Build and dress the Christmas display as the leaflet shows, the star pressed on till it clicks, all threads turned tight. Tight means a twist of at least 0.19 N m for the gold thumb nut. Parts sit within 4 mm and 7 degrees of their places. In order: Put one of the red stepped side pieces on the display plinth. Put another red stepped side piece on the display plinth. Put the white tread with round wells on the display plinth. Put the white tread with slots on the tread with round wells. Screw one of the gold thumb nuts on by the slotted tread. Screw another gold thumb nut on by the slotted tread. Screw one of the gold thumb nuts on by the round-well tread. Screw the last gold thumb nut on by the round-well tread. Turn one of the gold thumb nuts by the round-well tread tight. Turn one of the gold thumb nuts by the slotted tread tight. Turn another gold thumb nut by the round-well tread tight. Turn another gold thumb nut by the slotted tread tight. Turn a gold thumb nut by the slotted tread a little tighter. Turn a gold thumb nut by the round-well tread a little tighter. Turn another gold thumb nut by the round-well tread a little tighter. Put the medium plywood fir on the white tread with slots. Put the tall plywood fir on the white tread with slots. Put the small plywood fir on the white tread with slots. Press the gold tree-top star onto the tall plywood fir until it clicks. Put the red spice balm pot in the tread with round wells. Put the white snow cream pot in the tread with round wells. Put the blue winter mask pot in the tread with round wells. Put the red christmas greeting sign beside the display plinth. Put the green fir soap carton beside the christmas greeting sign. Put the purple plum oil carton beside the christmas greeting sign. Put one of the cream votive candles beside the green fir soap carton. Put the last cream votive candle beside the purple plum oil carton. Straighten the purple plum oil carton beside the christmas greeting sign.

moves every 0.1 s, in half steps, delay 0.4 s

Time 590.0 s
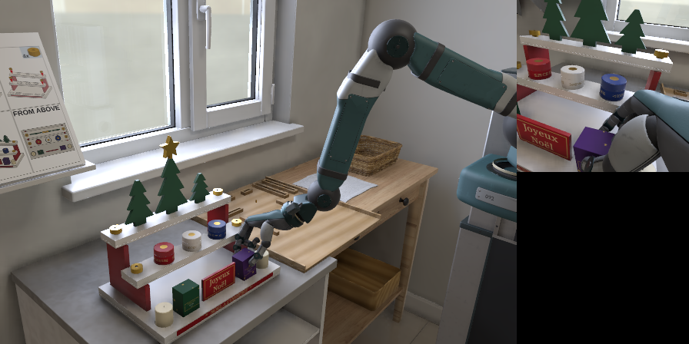C521 R496639488459582460426496567019t516523625i515570626m507543574e568515489

Rt501513497m500500497
Rm500500497
Rm500500497
Ri501487497m500500497
R500500500
Rm500500497
R501502504
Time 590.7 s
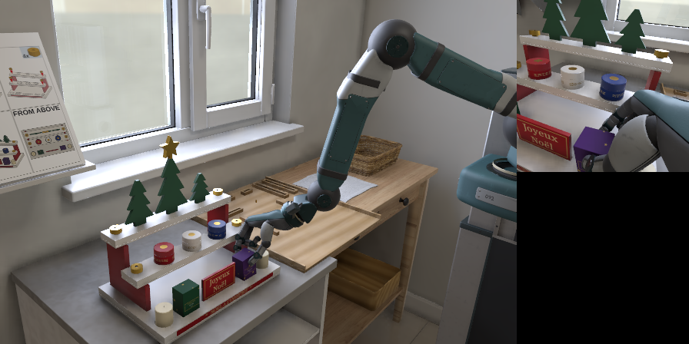C521 R496639488460582460426497567017t516524624i516569625m507543569e568515489

R504502507501500499500
R506502509m500501498
R504502507501500499500
R503502503
hold
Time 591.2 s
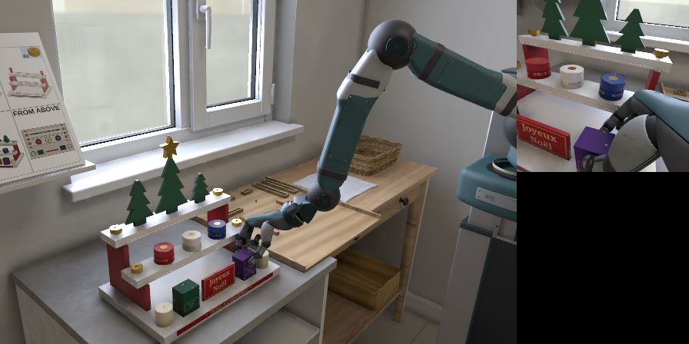C521 R496640489460582460426496567017t516524624i515569625m507543565e568515489

hold
R501500501t500506499i501494499
Rt500499500i500499500
Rt500498500i500502500
Rt500496500i500504500
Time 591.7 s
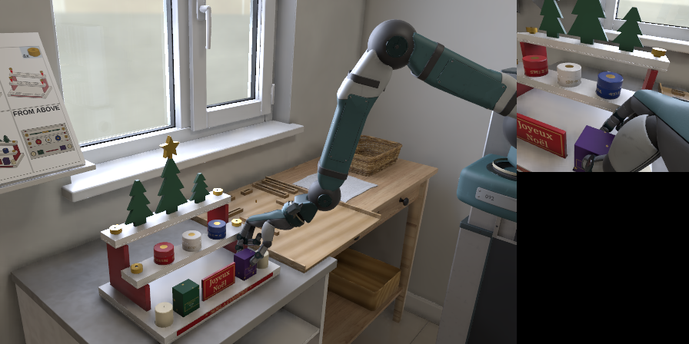C521 R497640490460583461426496567018t516524624i515570625m507544563e568515490

Rt500494500i500506500m500499503
Rm500500506
Rm499500507
Rt499499500m499500506
R501486501m500500505
R504462504m500500504
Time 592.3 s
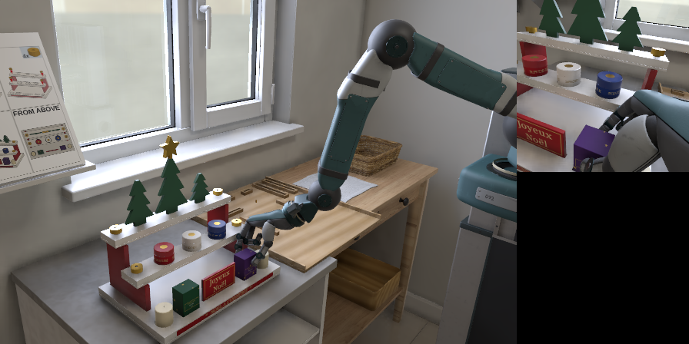C521 R497640490460583461426496567025t516519624i515575625m507544565e568515490

R521442502t500489500i500511500
R547434493t500487500i500513500
R565432487
R575434482
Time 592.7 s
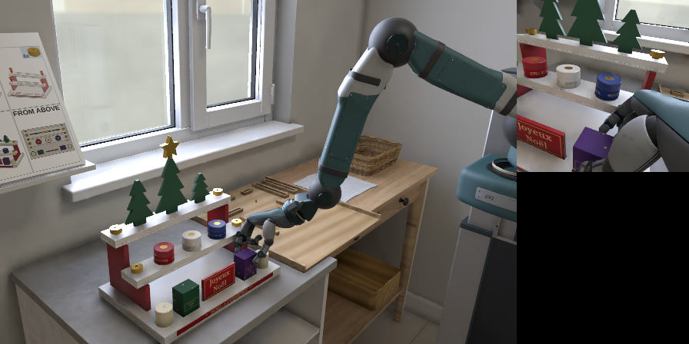C521 R497636490460583461426496567028t515517624i515576625m506544573e569512490

R581436480500498500500
R582436478
R581436477499496499500
R581436477
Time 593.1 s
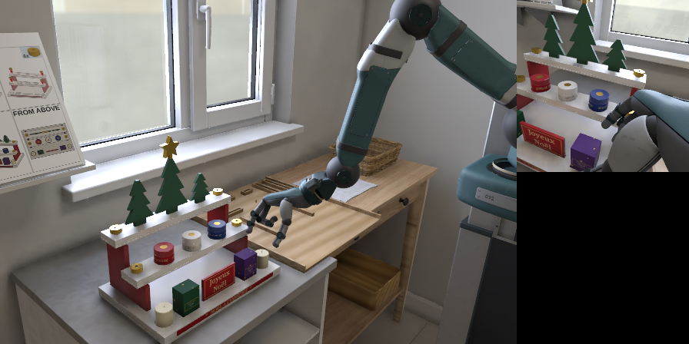C521 R508623489460583461426496567046t515505624i515589625m506544574e577501489

R564450482
R530476490500498500500
hold
hold
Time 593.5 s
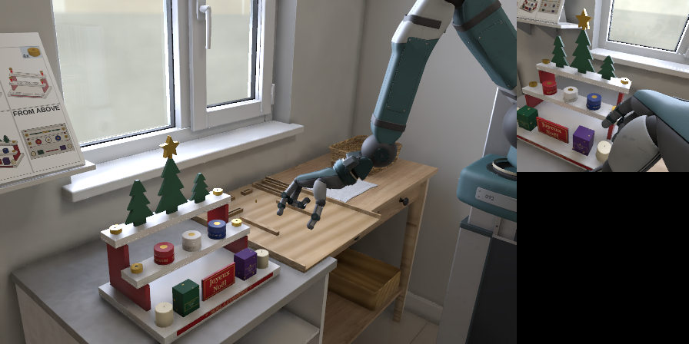C521 R526609484461583460425496566048t515504624i515589625m506544574e591485486

hold
R501500499
hold
hold
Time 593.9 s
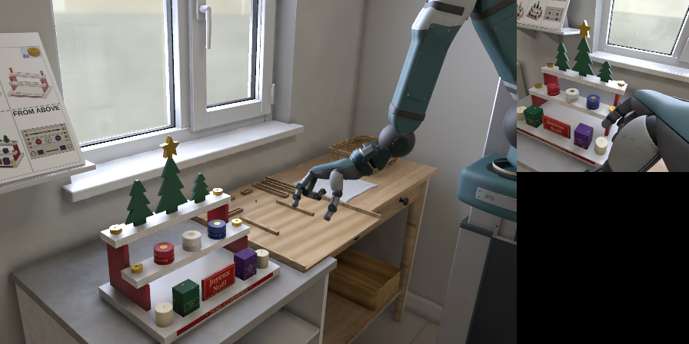C521 R532604483461583460425496566048t515504624i515589625m506544574e601479485

R501500499
hold
hold
hold
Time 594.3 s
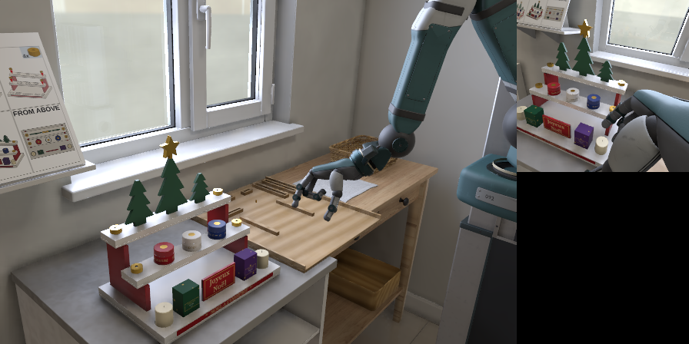C521 R532605483461583460425496566048t515504624i515589625m506544574e601479485

hold
hold
hold
hold
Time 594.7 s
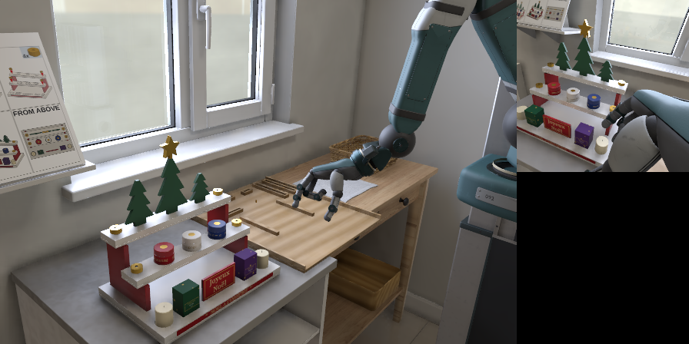C521 R532605483461583460424496565048t515504624i515589625m506544574e601479485

hold
hold
hold
hold
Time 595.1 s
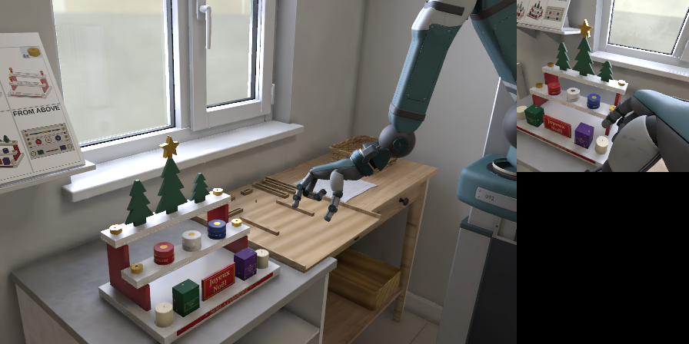C521 R532605483461583460424496565048t515504624i515589625m506544574e601479485

hold
hold
hold
hold
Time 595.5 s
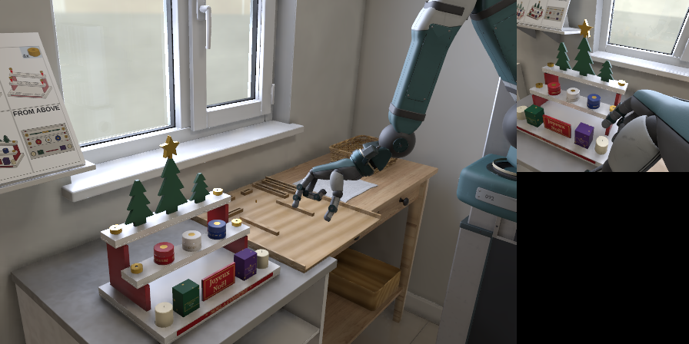C521 R532605483461583460424496565048t515504624i515589625m506544574e601479485

done
